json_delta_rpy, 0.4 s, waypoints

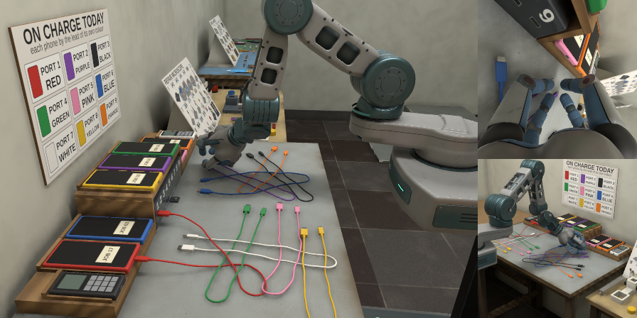R 644 -188 40, 56 -53 -63, -28 -84 46, 22, tips 0 -21 158, 21 0 157, 0 20 157, -21 0 158. Base. Camera 433 862 530, 11 -90 -42, -99 -12 0

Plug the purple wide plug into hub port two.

{"arm": {"position": {"x": 0.4, "y": -0.1, "z": -11.7}, "rotation": {"roll": 0.0, "pitch": 0.0, "yaw": 0.1}, "grip": 0.09, "thumb": {"thumb_x": 0.0, "thumb_y": 5.0, "thumb_z": 0.0}, "index": {"index_x": -5.0, "index_y": 0.0, "index_z": 0.0}, "middle": {"middle_x": 0.0, "middle_y": -4.0, "middle_z": 0.0}, "ring": {"ring_x": 5.0, "ring_y": 0.0, "ring_z": 0.0}}}
